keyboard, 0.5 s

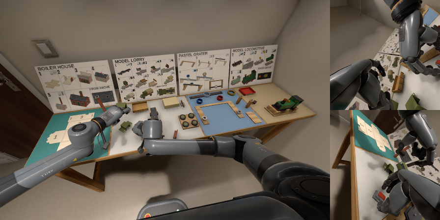R -119 576 333, 12 98 17, -82 0 58, 34, tips 17 22 123, 26 72 124, 6 72 124, -13 40 67. L -228 489 401, 2 78 63, -62 50 -60, 26, tips 17 -17 107, 27 -75 109, 6 -44 75, -13 -40 67. Base. Camera 609, 0 74 67, 100 0 0

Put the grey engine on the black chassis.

R> f7 w1 x10 thumb 0 4 1 index 0 -5 0 middle 0 -5 1 ring 0 0 1 L> x1
